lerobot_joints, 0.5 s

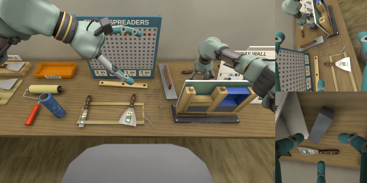R joints 76 34 -88 57 91 -87 -1, 666 -370 127, 21 -22 -95, 60 80 -5, 75, tips 0 -45 146, 39 23 146, -39 23 146. L joints 78 41 -48 128 -114 90 -111, 423 38 440, 22 -71 -67, -97 -20 -10, 142, tips 0 82 147, 71 -41 147, -71 -41 147. Torso joints 462. Base. Head 0 52. Camera 103 0 691, 62 0 -79, 0 -100 0
{"right_j1.pos": 76.1, "right_j2.pos": 34.4, "right_j3.pos": -87.9, "right_j4.pos": 57.5, "right_j5.pos": 91.1, "right_j6.pos": -86.9, "right_j7.pos": -0.7, "right_grip.pos": 53, "right_thumb_x.pos": 0.0, "right_thumb_y.pos": -45.3, "right_thumb_z.pos": 146.2, "right_index_x.pos": 39.1, "right_index_y.pos": 22.8, "right_index_z.pos": 146.3, "right_middle_x.pos": -39.2, "right_middle_y.pos": 22.9, "right_middle_z.pos": 146.1, "left_j1.pos": 78.2, "left_j2.pos": 40.6, "left_j3.pos": -48.4, "left_j4.pos": 128.1, "left_j5.pos": -113.6, "left_j6.pos": 89.5, "left_j7.pos": -110.8, "left_grip.pos": 100, "left_thumb_x.pos": 0.0, "left_thumb_y.pos": 82.0, "left_thumb_z.pos": 146.6, "left_index_x.pos": 71.1, "left_index_y.pos": -41.0, "left_index_z.pos": 146.5, "left_middle_x.pos": -71.1, "left_middle_y.pos": -41.0, "left_middle_z.pos": 146.5, "t1.pos": 462.0, "forward.pos": 0.0, "left.pos": 0.0, "turn_left.pos": 0.0, "pan.pos": 0.0, "tilt.pos": 51.5}

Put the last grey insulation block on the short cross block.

{"right_j1.pos": 75.3, "right_j2.pos": 33.7, "right_j3.pos": -88.0, "right_j4.pos": 56.3, "right_j5.pos": 91.7, "right_j6.pos": -87.5, "right_j7.pos": -4.1, "right_grip.pos": 53, "right_thumb_x.pos": 0.0, "right_thumb_y.pos": -45.4, "right_thumb_z.pos": 146.1, "right_index_x.pos": 39.3, "right_index_y.pos": 22.9, "right_index_z.pos": 146.3, "right_middle_x.pos": -39.4, "right_middle_y.pos": 23.1, "right_middle_z.pos": 146.1, "left_j1.pos": 78.2, "left_j2.pos": 40.6, "left_j3.pos": -48.4, "left_j4.pos": 128.1, "left_j5.pos": -113.5, "left_j6.pos": 89.5, "left_j7.pos": -110.9, "left_grip.pos": 100, "left_thumb_x.pos": 0.0, "left_thumb_y.pos": 82.0, "left_thumb_z.pos": 146.6, "left_index_x.pos": 71.1, "left_index_y.pos": -41.0, "left_index_z.pos": 146.5, "left_middle_x.pos": -71.1, "left_middle_y.pos": -41.1, "left_middle_z.pos": 146.5, "t1.pos": 462.0, "forward.pos": 0.0, "left.pos": 0.1, "turn_left.pos": 0.0, "pan.pos": -0.1, "tilt.pos": 51.5}
